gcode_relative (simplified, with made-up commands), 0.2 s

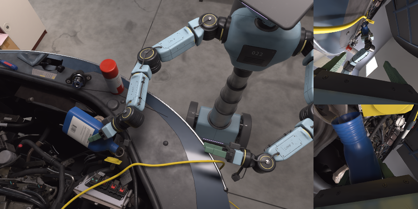R 629 -592 1242, 37 -75 -54, 78 -7 63, 63. L 576 -131 1293, -3 -100 1, 43 0 90, 110. Camera 863 -207 2163, -43 -17 -89, -28 96 -5

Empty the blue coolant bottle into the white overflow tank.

T1 G91 G1 X-0.4 Y0.1 Z0.5 A-0.3 B0.0 C0.0 S52.9
